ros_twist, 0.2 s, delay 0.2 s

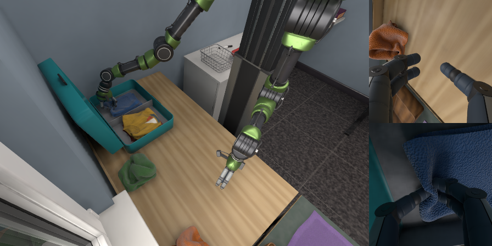R 609 -475 44, -8 0 -100, -99 -6 8, 1, tips 0 -8 142, 12 10 144, -12 11 145. L 420 326 127, 58 13 -80, -75 -30 -59, 30, tips 0 24 145, 12 -23 147, -12 -23 146. Base. Camera 780 480 942, -41 -49 -77, -79 61 3

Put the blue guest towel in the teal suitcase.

right_twist: {linear: {x: 0.000, y: 0.000, z: 0.000}, angular: {x: 0.00, y: 0.00, z: 0.00}}
right_gripper: {position: 0.000}
right_thumb: {thumb_x: 0.000, thumb_y: 0.000, thumb_z: 0.000}
right_index: {index_x: 0.000, index_y: 0.000, index_z: 0.000}
right_middle: {middle_x: 0.000, middle_y: 0.000, middle_z: 0.000}
left_twist: {linear: {x: 0.000, y: 0.000, z: 0.000}, angular: {x: 0.00, y: 0.00, z: 0.00}}
left_gripper: {position: 0.030}
left_thumb: {thumb_x: 0.000, thumb_y: 0.000, thumb_z: 0.000}
left_index: {index_x: 0.000, index_y: 0.000, index_z: 0.000}
left_middle: {middle_x: 0.000, middle_y: 0.000, middle_z: 0.000}
cmd_vel: {linear: {x: 0.000, y: 0.000}, angular: {z: 0.00}}
